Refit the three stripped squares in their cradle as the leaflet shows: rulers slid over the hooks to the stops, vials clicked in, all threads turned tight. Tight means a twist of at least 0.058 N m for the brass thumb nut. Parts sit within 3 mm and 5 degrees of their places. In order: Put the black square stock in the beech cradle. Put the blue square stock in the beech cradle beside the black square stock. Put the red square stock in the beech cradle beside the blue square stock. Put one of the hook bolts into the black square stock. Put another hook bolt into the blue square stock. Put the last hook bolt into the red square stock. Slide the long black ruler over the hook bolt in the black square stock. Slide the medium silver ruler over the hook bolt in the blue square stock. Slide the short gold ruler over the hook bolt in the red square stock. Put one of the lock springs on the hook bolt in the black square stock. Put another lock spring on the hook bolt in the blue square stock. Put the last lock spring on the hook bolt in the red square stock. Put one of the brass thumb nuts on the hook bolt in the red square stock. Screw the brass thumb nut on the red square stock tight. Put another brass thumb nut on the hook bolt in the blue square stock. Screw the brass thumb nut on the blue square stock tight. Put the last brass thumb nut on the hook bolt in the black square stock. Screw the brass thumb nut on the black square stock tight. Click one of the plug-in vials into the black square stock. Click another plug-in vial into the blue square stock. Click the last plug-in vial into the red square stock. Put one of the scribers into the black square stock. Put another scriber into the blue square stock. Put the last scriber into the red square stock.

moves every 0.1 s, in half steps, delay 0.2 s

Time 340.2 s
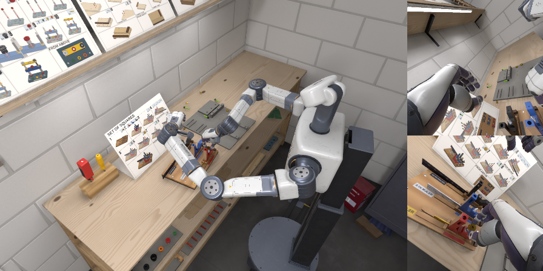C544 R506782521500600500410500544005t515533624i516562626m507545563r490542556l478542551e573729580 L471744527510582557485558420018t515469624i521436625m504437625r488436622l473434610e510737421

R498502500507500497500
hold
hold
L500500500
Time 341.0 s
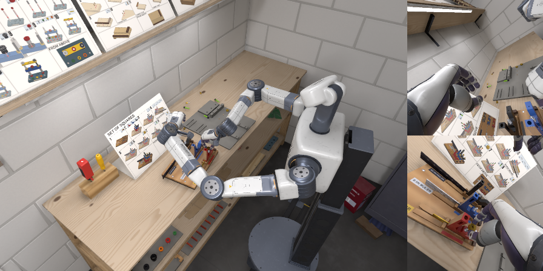C544 R506783521504600507410501544005t515533624i516562626m507545563r490542556l478542551e571729578 L471744527510582557485558420018t515469624i521436625m504437625r488436622l473434610e510737421

R500506500498536500500
R500506498500540500500e477506471
R500506500500540498500
R500506500500542500500
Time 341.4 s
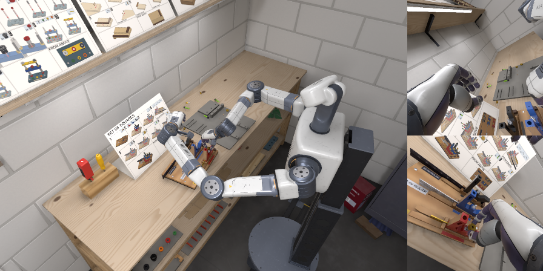C544 R506784522505600503419502558005t515533624i516562626m507545563r490542556l478542551e569730575 L471744527510582557485558420018t515469624i521436625m504437625r488436622l473434610e510737421

R500506500500534500500t502510497i502488496r499501500
hold
hold
hold
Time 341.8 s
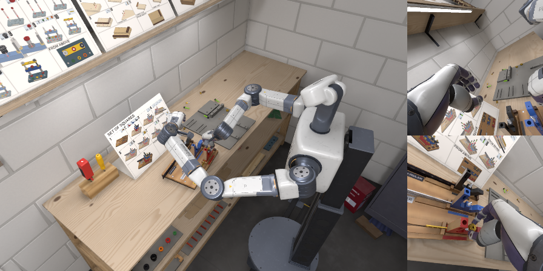C544 R506785522506600502435503576005t516533624i516562625m507545563r490543556l478542551e566732571 L471744527510582557485558420018t515469624i521436625m504437625r488436622l473434610e510737421

hold
hold
R500502500500526500500e483488481
R498504498500552500500t500510498i501490497e470474464
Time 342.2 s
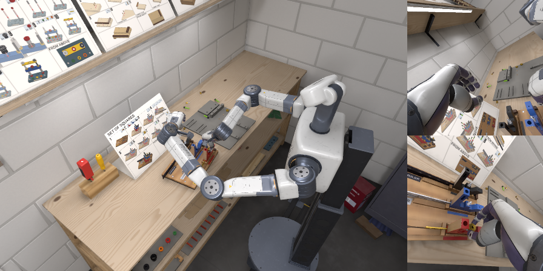C544 R506785522506600502436502577005t516533624i516561625m507545563r490543556l478542551e566732571 L471744527510582557485558420018t515469624i521436625m504437625r488436622l473434610e510737421

R500502498501566506500t500509498e465456459
R502502498502562513500t500507498i501493498e472456464
R502502500500544510500t500503499i500498499e482464476
R500500500499514506500t501499500i500501500e492466490
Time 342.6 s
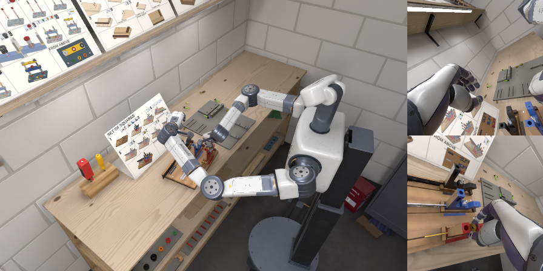C544 R506786521504600500463501593006t515532625i516561625m507545563r490543556l478542551e560725564 L471744527510582557485558420018t515469624i521436625m504437625r488436622l473434610e510737421

R500502502500456502500t501497500i500503500e513456527
R500502502500406500500t501495500i500504500
R502498502500376498500
R502496502500368500500t500497500m500499503r500499502l500499502
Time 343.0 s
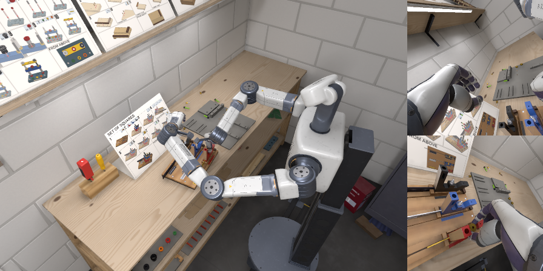C544 R506786521500600500459500591009t516530625i516564625m507545563r490543556l478542551e562718567 L471744527510582557485558420018t515469624i521436625m504437625r488436622l473434610e510738421

R502498500500368500500t499499500m500499506r500498504l500499503
R500500500500372502500m499500506r501497504l501497504e577488576
R498498500498384502500i499501500m499500506r500499505l501499505
R498498500498396502500m500500502r500500504e549476540
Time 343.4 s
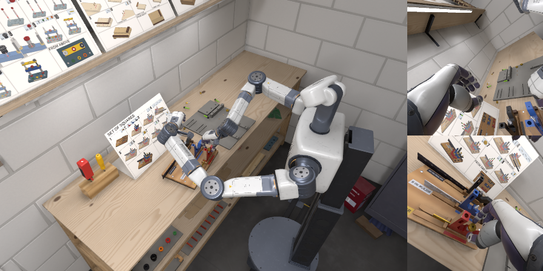C544 R506786521501600501404501528014t516526625i516567625m507544567r490541559l478540553e576715583 L472743527510582557485558420018t515469624i521436625m504437625r488436622l473434610e510738421

R500498500498414502500m500500502r500500504l500501503
R498496502498446502500m500500502r500500502l500500502
Rr500500502
Rm500500502
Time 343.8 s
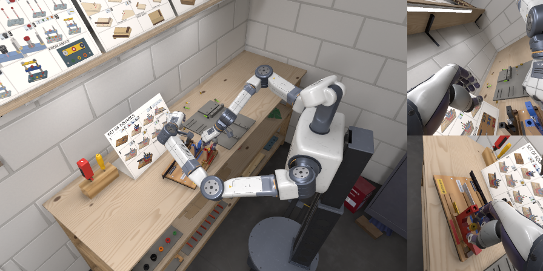C544 R506786521500600501407500464014t515526625i515568625m506544571r490540565l478540558e582711588 L471744527510582557485558420018t515469624i521436625m504437625r488436622l473434610e510738421

R498500500500500500500m500500502l501500501
Rm500500502
R500500500t500502500
R500500500t500506500i500496500
R498502500
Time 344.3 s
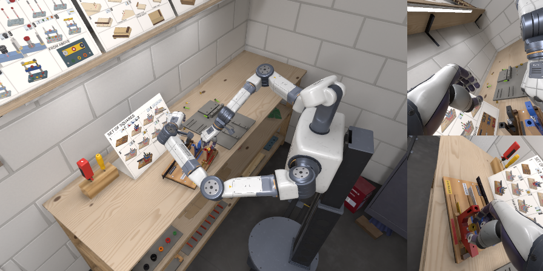C544 R506786521500600500408500460014t515527625i515568625m506543574r490541566l479539560e582711588 L471744527510582557485558420018t515469624i521436625m504437625r488436622l473434610e510738421

R496502497500520500500i500495500
R498502498500554500500t500503499e489524494
R498502498500582500500t500507498i501494498m500500497r500500497l500500498
R498502500500604500500i501494498
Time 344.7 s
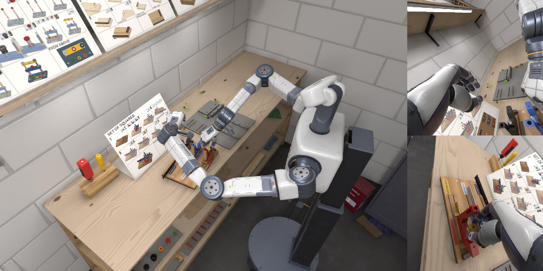C544 R506786521501600500404501473007t515532625i515563626m506543574r490541566l479539560e581713588 L471744527510582557485558420018t515469624i521436625m504437625r488436622l473434610e510738421

R498502500502618500500t501507498i501494498m500500497r500500497l500500497e437522445
R498502498502628500500m500500497r500500497
R498502498502632500500m500500497l501501498e421522412
R500502498502632500500m500500497r500500497l501501498
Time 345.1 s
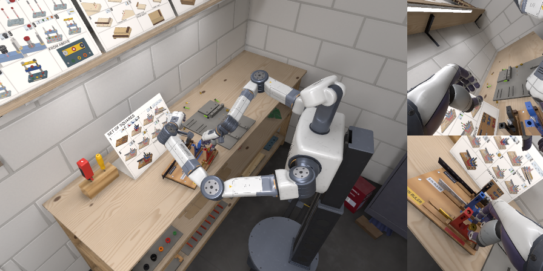C544 R506786521500600499411501546005t515533624i515562625m507544570r490541562l479539557e571718579 L471743527510582557485558420018t515469624i521436625m504437625r488436622l473434610e510737421

R500500498502628500500t501506499l500500498e436516408
R502502498502592498500t500502500i500498500m499500500r500500499l500499500
Rt500499500i500501500m500500502r500500502l500499502
R500498500500474498500t500497500i500503500r500500502
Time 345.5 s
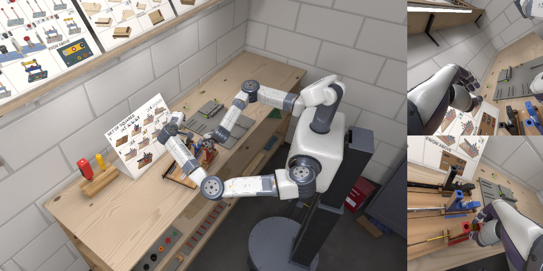C544 R505786521499600500472500596005t514533624i515563625m506544568r490540560l479540554e560722563 L471744527510582557485558420018t515469624i521436625m504437625r488436622l473434610e510738421

R500496500500416500500t500497500e533468553
R502496502500380500500i500502500
R502498502500368500500i500499500
R502500500500368500500t501498500i500499500e577478588
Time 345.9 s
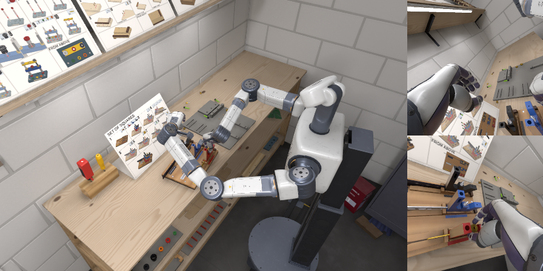C544 R505786521500600500436500577010t514530624i515566625m507544570r490540562l479539556e564718571 L471744527510582557485558420018t515469624i521436625m504437625r488436622l473434610e510737421

R500498500500370500500m500500501r500500501
R500498500500380502500t500498500i499501500m500500502r500500502l500500501e568478562
R500498500498396502500l500500502e547472540
R500498500498410502500t500504500i500498500m499500504r500500503l500500503e530462522
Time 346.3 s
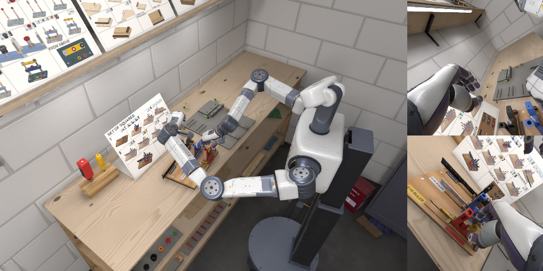C544 R506786521501600501400501502012t515528624i515565625m507544571r490540563l479539557e578714585 L471744527510582557485558420018t515469624i521436625m504437625r488436622l473434610e510738421

R498498502498438502500t501504499m499500503
Rt500502500i500498500r500500502
R498502500498520500500t500502500i500498500e500528502
R500502500500564500500t501506499i501494499m500500498r500500498l501500498e492550499
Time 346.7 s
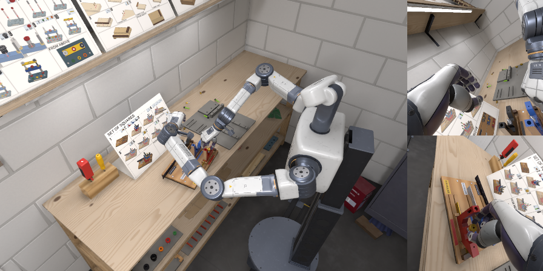C544 R506786521500600500408500460008t515531624i515564625m506543574r490540566l478539560e582709588 L471744527510582557485558420018t515469624i521436625m504437625r488436622l473434610e510737421

R502502500500594500500t501507498i501494498m500500497r500500497
R498502500500612500500t501507498i501494498m500500497r500500497l501500497
R496502497500622500500m500500497r500500497e432522438
R498502498502630500500t500506499m500500497r500500497l500500498
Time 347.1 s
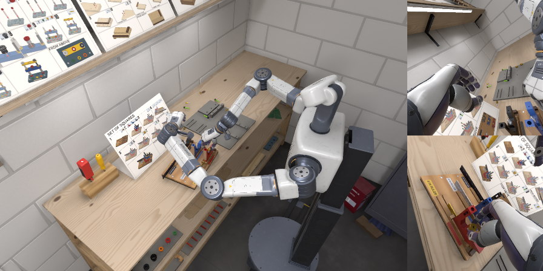C544 R506786521501600500401501512005t515532624i516562625m506544571r490540563l479539557e577718585 L471744527510582557485558420018t515469624i521436625m504437625r488436622l473434610e510737421

R498500498502632500500m500500497r500500497l500500498e423526410
R500502498502632500500m500500497r500500497l500500498e429526405
R500500498502620500500t501504499i500496499r500500499e440508411
R500500498502580498500t500501500i500499500m500500501r500500501l500500501
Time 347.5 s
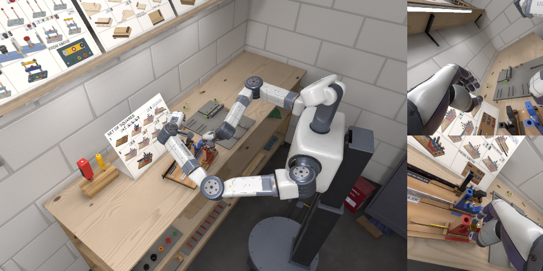C544 R505786521500600499444501583006t514532624i516562625m506544567r490540560l479539555e564722570 L471743527510582557485558420018t515469624i521436625m504437625r488436622l473434610e510737421

R500498500502526498500t500499500i500501500m500500502e486492477
R500498502500456498500t500497500i500503500
R500496502500402500500e537462564
R502498502500374500500i500501500
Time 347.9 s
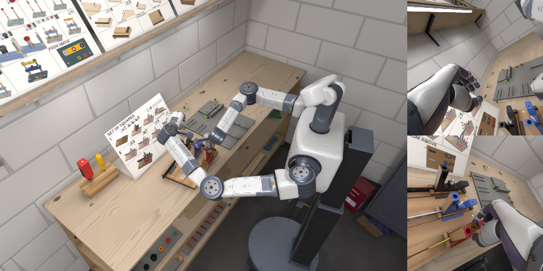C544 R505786521500600500465500594008t514531624i516564625m506544568r490540561l479539555e560721564 L471744527510582557485558420018t515469624i521436625m504437625r488436622l473434610e511737421

R502498500500368500500t501497500m500500502r500500502l500500501e571470589
R502498500500370500500l500500502e576476584
R500498500500372502500i499501500m500500502r500500502
R500498500498386502500m500500502r500500502l500500502e561480554
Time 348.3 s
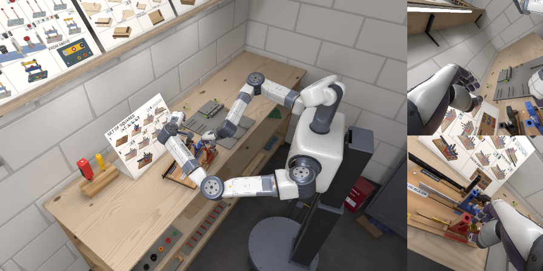C544 R506786521501600501407501536012t515527624i516565625m506544570r491540562l478539556e572715580 L471744527510582557485558420018t515469624i521436625m504437625r488436622l473434610e510738421

R500500500498402502500m500500502r500500502e539468530
R500498502498418502500t500505500i500497500m500500503r500500503l501500502
R498498502498448502500
R498498500498484500500i500496500
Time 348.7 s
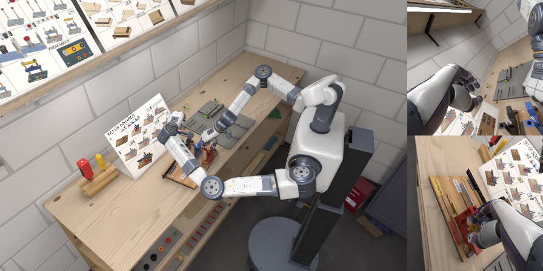C544 R506786521500600501405501468012t515528624i515566625m506543572r491540565l479539559e581710587 L471744527510582557485558420018t515469624i521436625m504437625r488436622l473434610e510738421

R500502498500534500500e498536502
R500502500500574500500t501506498i501494498m500500498r499500498l500500498
R500504500500600500500m500500497r500500497
R498502500500616502500t501507498i501494498m500500497r500500497l500500497
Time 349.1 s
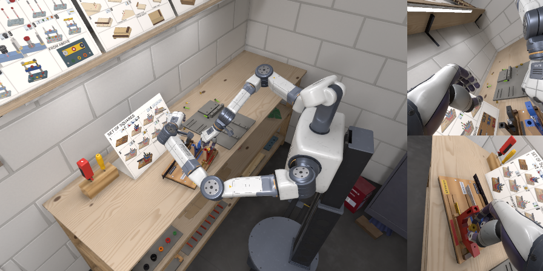C544 R506786521501600500402501481006t515532624i515563625m506543573r490540566l479539559e581714587 L471744527510582557485558420018t515469624i521436625m504437625r488436622l473434610e510738421

R498502498500628502500i500495499m500500497r500500497
R498500500502632500500m500500497r500500497l501500498e424528418
R498500500502634500500m500500497r500500497l501501498e424526408
R498502498502632498500e429512403
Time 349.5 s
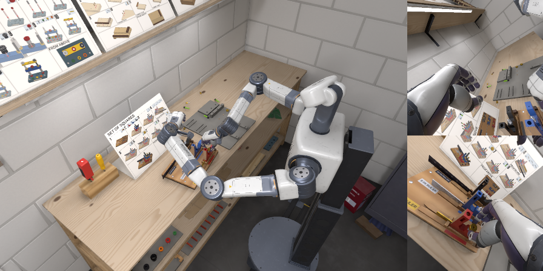C544 R506786521500600499418501558006t515532624i515562625m506544569r490540562l479539556e569721577 L471744527510582557485558420018t515469624i521436625m504437625r488436622l473434610e510737421

R500502498502610498500t500503499i500497499l500500499e444504418
R500498498502566498500t500499500i500499500m500500501r500500501l500499501
R500500500502502500500t500498500i500502500
R500500502500438500500t500497500i500503500e523474539
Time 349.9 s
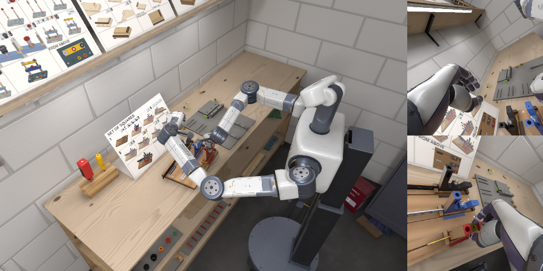C544 R505786521500600500475500597006t515532624i515563625m506544568r491540560l479540555e559722563 L471744527510582557485558420018t515469624i521436625m504437625r488436622l473434610e510738421

R502500502500392500500
R502498502500372500500i500501500e563466587
R502498500500368500500t500498500m500500502r500500502l500500502
R500498500500368500500i500501500r500500503e576474582
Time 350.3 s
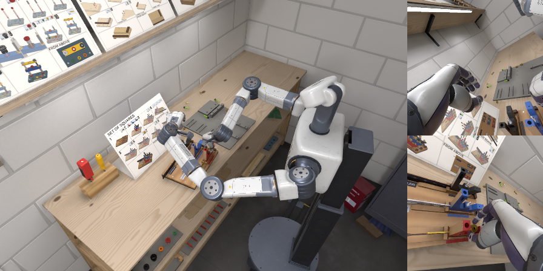C544 R506787521501600500427501568011t515529624i515566625m507544569r491540561l479539555e566717573 L471744527510582557485558420018t515469624i521436625m504437625r488436622l473434610e510737421

R502502500500374502500m500500502
R500498500498390502500m500500502r500500502l500500502e558482550
R500498502498404502500m500500502e539466530
R498496500498426502500t501503501i500497501m500500503r499501502l500500502
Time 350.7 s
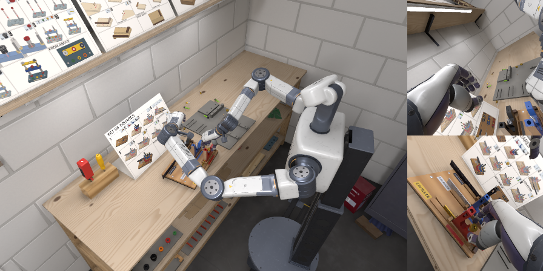C544 R506787521501600501400501492012t515527624i515567625m507543571r491540564l479539558e579713586 L471744527510582557485558420018t515469624i521436625m504437625r488436622l473434610e510737421

R498498500498456502500
R498500500498500500500t500504500i500495500e502510502
R500500500500548500500t500504499i500494498r500500499l500500499e499552504
R500500500500582500500t500502500i500498500r501500500l501500500
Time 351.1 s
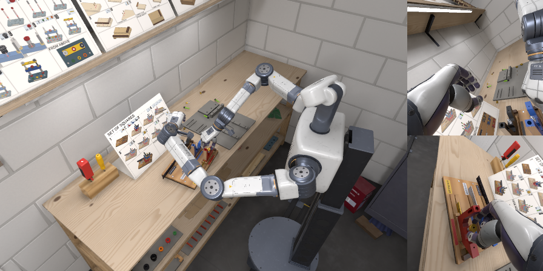C544 R506786521500600500408500462008t515530625i515564626m507543574r490540566l478539560e581710587 L471744527510582557485558420018t515469624i521436625m504437625r488436622l473434610e510737421

R500500500500606502500t500499500
R498498500500620502500t501503499i501495499
R498500498500630500500t501505499i501493498m500500497r499500497l500500497
R498500498502630500500t500504499i500496498e421512414
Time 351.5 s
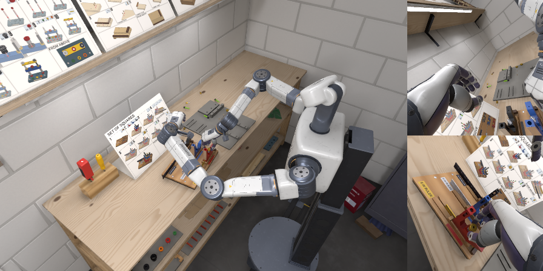C544 R506786521500600499403501524007t515530624i516562626m507543574r491540566l479539560e576719583 L471744527510582557485558420018t515469624i521436625m504437625r488436622l473434610e510737421

R498500500502630500500t500505499i500496499m500500497r500500497
R500498500502630498500t501504499m500500498r500500498l500500498e431496403
R502500498502600498500t501502500i501498500m500500499r500501500l500500499
Rt500499500i501500500m500500501r500500501l500500501
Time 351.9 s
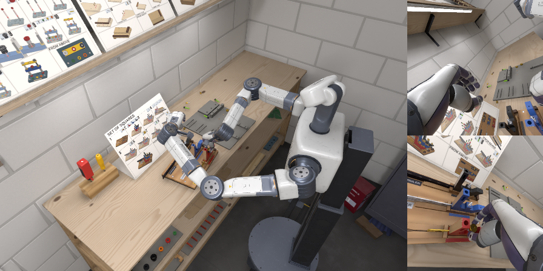C544 R506787521500600499456501590006t514531624i515561625m507544570r490540562l479539556e562722567 L471744527510582557485558420018t515469624i521436625m504437625r488436622l473434610e510737421

R500500500502480500500t500497500i500502500e504484509
R500498502500420500500t500495500i499504500
R500498502500382500500e551464577
R502498500500370500500t500498500m500500501r500500501l500500501
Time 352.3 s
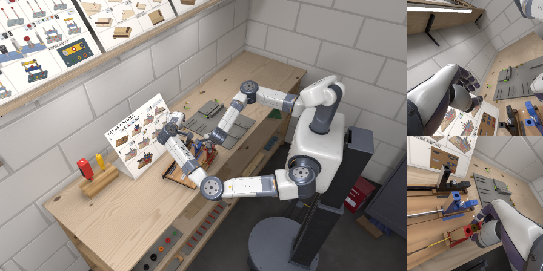C544 R505787521500600500455500589011t514528624i516564626m507544571r490540563l478539557e561719566 L471744527510582557485558420018t515469624i521436625m504437625r488436622l473434610e510738421

R502500500500370500500i500502500m500500502r500500502l500500502e573472585
R502502500500368500500t501500500
R498500502500380502500m499500502e569480564
R498498500498394502500r500500501e547474540
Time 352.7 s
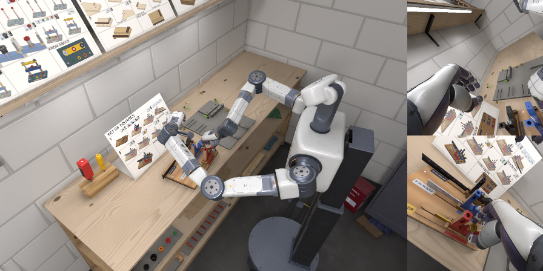C544 R506787521501600501403501524014t515526624i515567626m507544573r490540565l478539559e574714582 L471744527510582557485558420018t515469624i521436625m504437625r488436622l473434610e510738421

R500498500498408500500e529460520
R498496500498436502500
R498498502498468502500
hold
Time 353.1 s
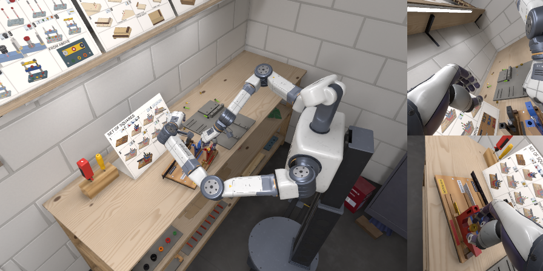C544 R506786521500600501407501463014t515526624i515567626m506544574r490540566l478539559e581708587 L471744527510582557485558420018t515469624i521436625m504437625r488436622l473434610e510738421

hold
hold
R500500500500498500500t500505500i500495500
R500500500500504500500
R500502500500534500500t500505500e498540502
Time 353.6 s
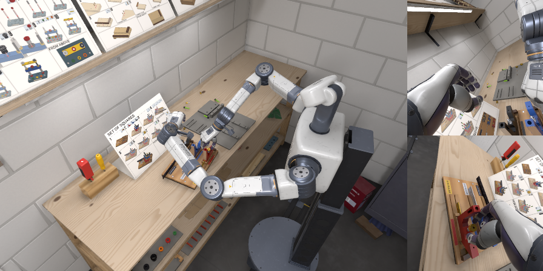C544 R506786521500600500408500460014t515526624i515567626m506544574r490540566l478539559e581708587 L471744527510582557485558420018t515469624i521436625m504437625r488436622l473434610e510737421

R500502500500570500500t500504499i500494498m500500499r500500499l501500500e492566499 Le500500502
R500500500500598500500t501507498i501491497m500500497r500500497l501500497
R498498500500616500500i501492498
R498498498502624500500m500500497r500500497e429522434
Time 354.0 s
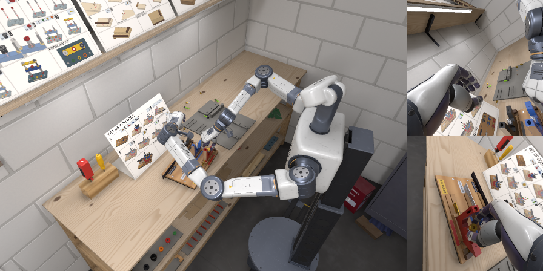C544 R506787521501600500401501487007t515531624i515562625m506544574r490540565l479539559e579717587 L471744527510582557485558420018t515469624i521436625m504437625r488436622l473434610e510737421

R498498498502630500500t500507498m500500497r500500497l500500498e422518418
R498498498502630500500i501494498m500500497r500500497l500501498e422510408
R500500498502632500500t501506498m500500497r500500497l500501498e429508403
R502498498504614501500t500503499i500497499m500500499r500500499l500500499e441498413
